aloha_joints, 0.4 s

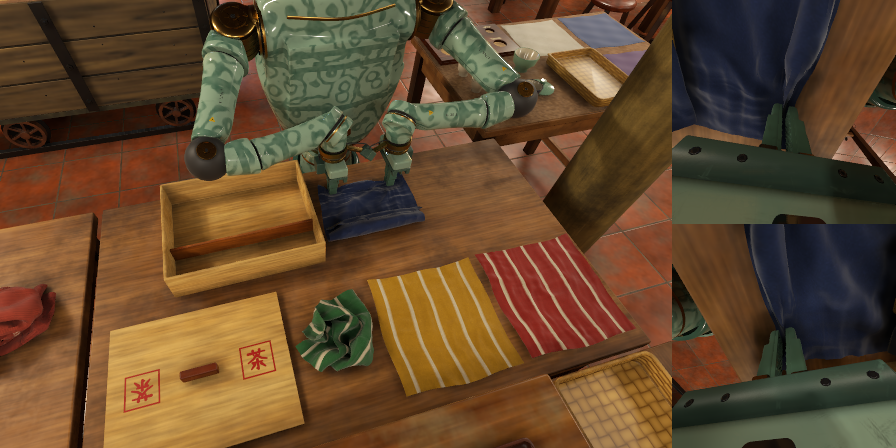R joints 77 27 -96 129 100 -111 50, 310 -70 13, 0 0 -100, 100 0 0, 7. L joints 79 32 -97 130 99 -107 43, 321 93 13, -1 0 -100, -100 1 1, 7. Torso joints 269. Base. Camera 1003 -285 813, -57 19 -80, 28 96 3
[1.380, 0.556, -1.687, 2.271, 1.725, -1.863, 0.753, 0.06, 1.351, 0.465, -1.676, 2.260, 1.738, -1.935, 0.871, 0.06, 0.269, 0.000, 0.000, 0.000]

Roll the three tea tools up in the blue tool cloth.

[1.377, 0.556, -1.685, 2.257, 1.714, -1.861, 0.740, 0.02, 1.347, 0.469, -1.670, 2.241, 1.734, -1.929, 0.846, 0.02, 0.269, 0.000, 0.000, 0.000]
